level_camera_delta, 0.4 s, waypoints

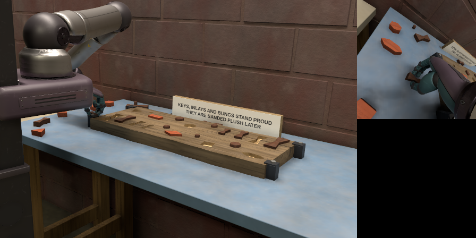R -351 424 1600, 0 100 0, 82 0 57, 20, tips 15 29 124, 24 64 126, 6 65 125, -10 40 66, -22 39 60. Base. Camera 444, 1 27 96, 100 -3 0

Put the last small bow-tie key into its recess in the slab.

R502500499t500500500i500500500m500500500r500499500l500500500 B500500500
